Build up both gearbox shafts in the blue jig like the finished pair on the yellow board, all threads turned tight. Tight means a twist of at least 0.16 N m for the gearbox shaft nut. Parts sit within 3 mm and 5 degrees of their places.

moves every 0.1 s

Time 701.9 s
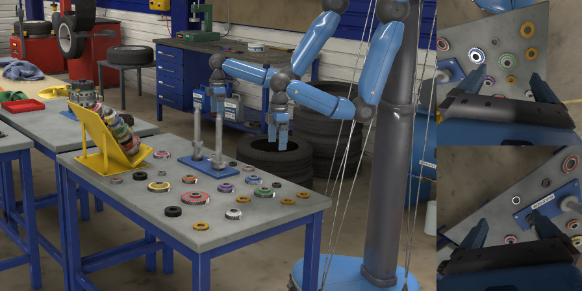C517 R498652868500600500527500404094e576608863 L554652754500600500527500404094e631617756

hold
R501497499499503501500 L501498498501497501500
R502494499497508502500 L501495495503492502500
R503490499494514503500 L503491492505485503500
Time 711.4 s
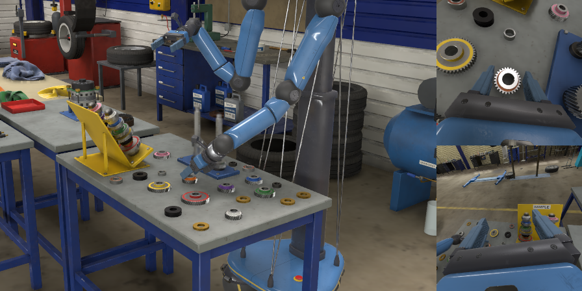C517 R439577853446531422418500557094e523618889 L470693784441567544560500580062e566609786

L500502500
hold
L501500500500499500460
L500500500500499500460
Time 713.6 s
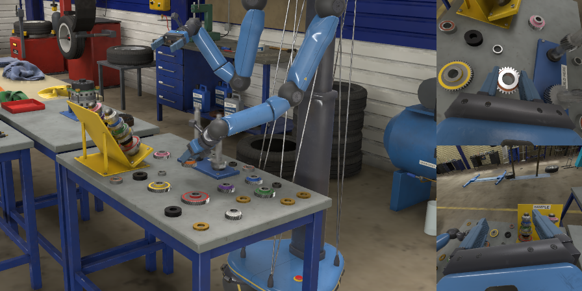C517 R439577853446531422418500557094e523618889 L469675791450567555574500568043e568611788

L498456527501519500500
L499454529501519501500
L500453531500518501500
L501453532500517500500
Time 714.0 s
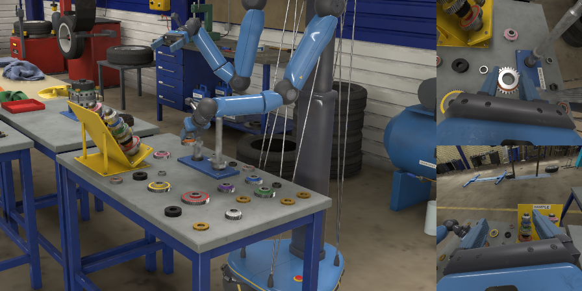C517 R438577853446531422418500557094e523618889 L469656803467567566589500545043e564609789

L501454533501517500500
L503456534501517500500
L504457536501516501500
L506460539501516501500
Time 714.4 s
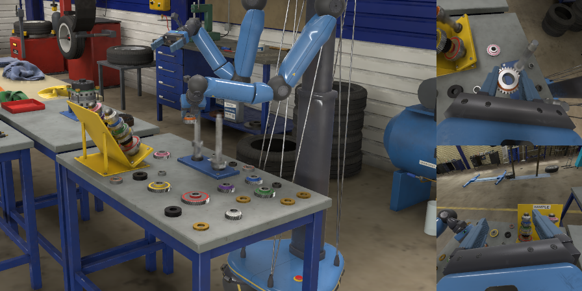C517 R439577853446531422418500557094e523618889 L469640816482567572597500524043e557605792

L509465541501517500500
L512473541501516500500
L514482539500515500500
L513491532500512500500
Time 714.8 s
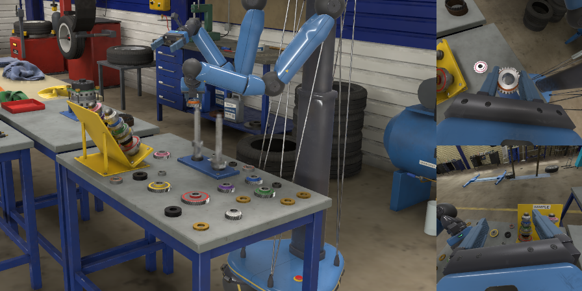C517 R439577854446531422418500557094e523618889 L474626835502567574600500497043e551602798

L510498523500509500500
L506502512
L502504504
L500503499
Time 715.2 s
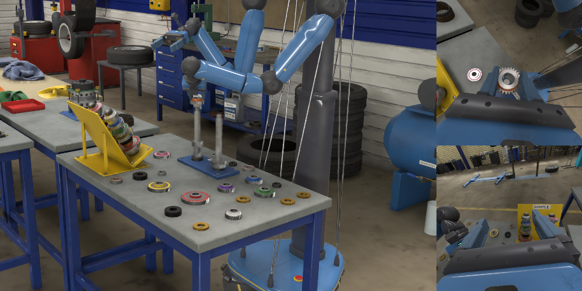C517 R439577854446531422418500557094e523618889 L477627842508567574599500489043e551602801

hold
hold
hold
L501505500
